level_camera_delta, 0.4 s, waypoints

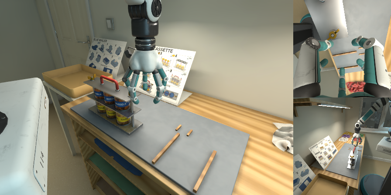R -5 235 454, 0 100 0, 96 0 -27, 87, tips 0 -49 146, 50 -16 147, 31 43 147, -31 43 146, -50 -16 147. Base. Camera 1252, 0 48 88, 100 1 0

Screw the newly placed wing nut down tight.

R499496501500497500496t500503500i496501500m498497500r502497500l504501500 B500500500
